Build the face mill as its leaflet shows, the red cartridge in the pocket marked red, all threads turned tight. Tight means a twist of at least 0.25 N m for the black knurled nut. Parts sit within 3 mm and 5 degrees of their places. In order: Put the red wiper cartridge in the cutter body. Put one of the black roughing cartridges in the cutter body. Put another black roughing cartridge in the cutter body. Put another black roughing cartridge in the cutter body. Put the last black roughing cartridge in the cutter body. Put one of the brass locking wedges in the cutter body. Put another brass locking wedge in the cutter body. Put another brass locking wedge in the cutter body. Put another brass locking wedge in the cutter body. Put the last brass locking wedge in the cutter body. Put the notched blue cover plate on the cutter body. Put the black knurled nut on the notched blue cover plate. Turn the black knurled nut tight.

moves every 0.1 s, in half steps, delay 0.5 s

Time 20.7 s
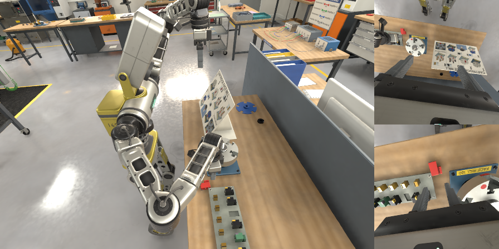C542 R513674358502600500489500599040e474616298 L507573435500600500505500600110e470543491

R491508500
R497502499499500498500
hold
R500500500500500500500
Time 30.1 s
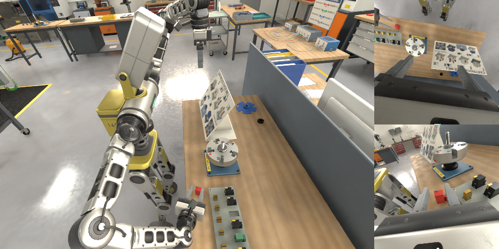C542 R496677345528528592596498472036e431611286 L507573435500600500505500600110e470543491

R503508505455476474500
R503508505456474476500
R500508504455472479500
R500508504456468481500
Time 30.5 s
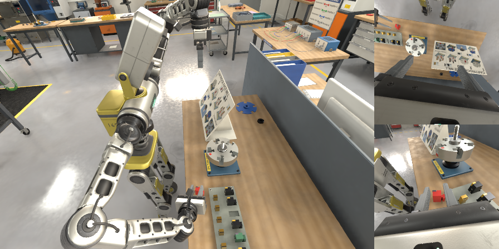C542 R496677346525545585596478483033e428608286 L507573435500600500505500600110e470543491

R500508504457466482500
R501506502458464484500
R501506502457464487500
R501506502459462490500
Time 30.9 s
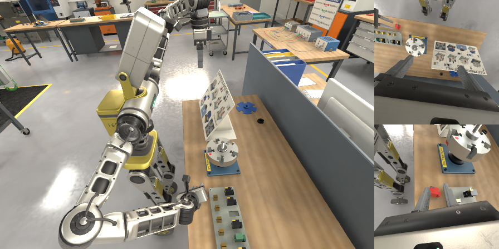C542 R497679348521567571591460511033e427606286 L507573435500600500505500600110e470543491

R501504502460460492500
R501504502460460494500
R501502502460458497500
R500502500462458500500
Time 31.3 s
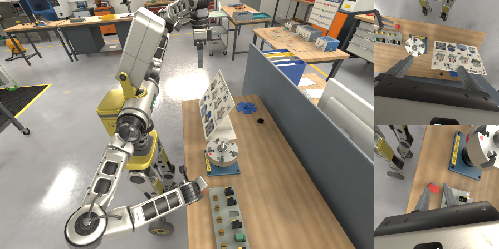C542 R497680348515585551578458546033e430607286 L507573435500600500505500600110e470543491

R501502502463458504500e569528515
R501508502469464505500
R500510500475472504500
R500512500486482503500
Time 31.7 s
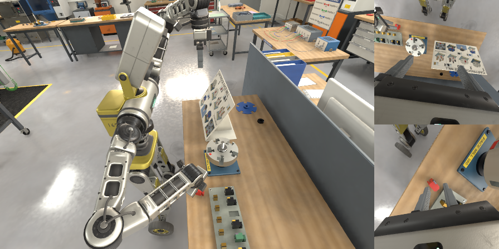C542 R497681349508596527558473577033e439613286 L507573435500600500505500600110e470543491

R500510500
hold
hold
hold
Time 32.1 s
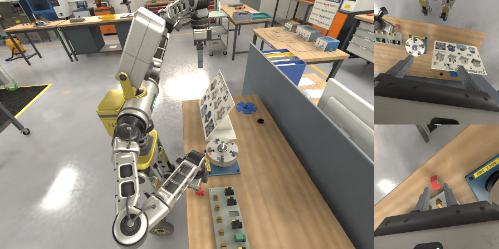C542 R497682349501600504534496594033e452619289 L507573435500600500505500600110e470543491

R500500500500498500500
R500502500
R500510500500498500500
R498520501500498500500
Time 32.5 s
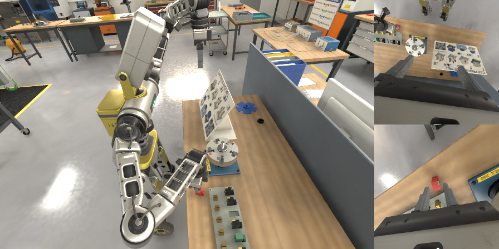C542 R497683349500600500529500596033e456621290 L507573435500600500505500600110e470543491

R500530500
R499532498
R500524500
R500514500
hold
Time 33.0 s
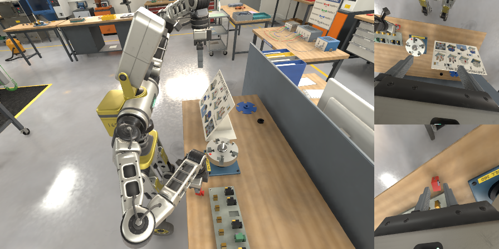C542 R497685349500600500528500596033e456621290 L507573435500600500505500600110e470543491

R500502500
hold
hold
R500500500500500500467
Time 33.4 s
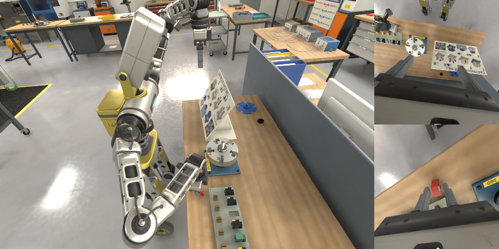C542 R497690349500600500527500596033e456623291 L507573435500600500505500600110e470543491

hold
hold
hold
R500498500
R500486500
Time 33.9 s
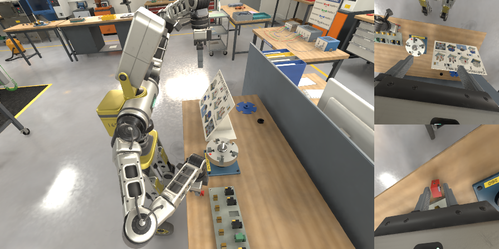C542 R497691349500600500527500596033e456623291 L507573435500600500505500600110e470543491

R500468500
R500438500
R499412503
R505396509500498500500
R510396522500494500500e535472511
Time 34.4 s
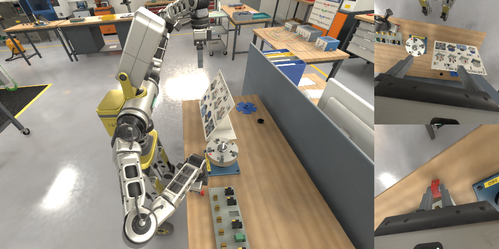C542 R497691349500600500527500596020e456623291 L507573435500600500505500600110e470543491

R520404550499488503500
R532418581498482501500
R539446604500478500500
R542474613502476499500e615498588
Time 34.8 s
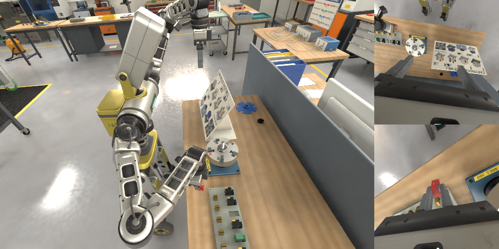C542 R497679349501600500527500596020e456620290 L507573435500600500505500600110e470543491

R543492615500476500500e602482589
R539498608500476500500e586480593
R532506585502482499500e558494575
R522516558502488499500
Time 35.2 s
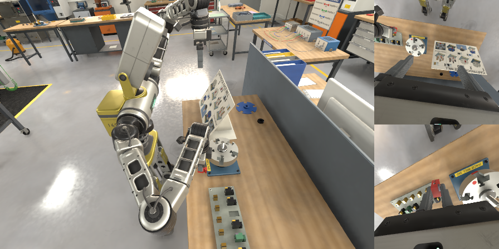C542 R502657362500600500517500598020e470616296 L507573435500600500505500600110e470543491

R512526527502494499500
R505530509
R501522502
R500512500
